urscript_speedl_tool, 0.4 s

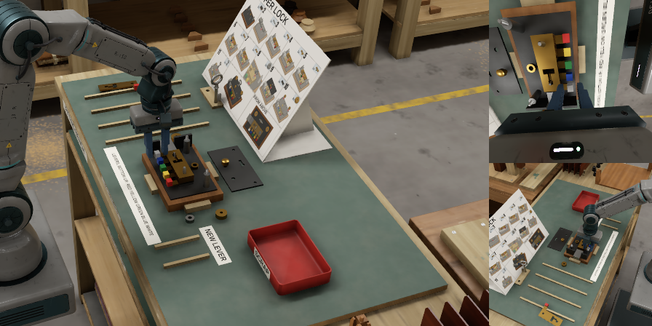R -136 1142 1508, 1 100 0, -92 0 -39, 26. Base. Camera 2104, 4 61 79, 100 -6 0

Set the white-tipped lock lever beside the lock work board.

speedl(in_tool([0.000, 0.000, 0.000, 0.00, 0.00, 0.00]), a=5)
rq_move(255)
set_base([0.000, 0.000, 0.000])
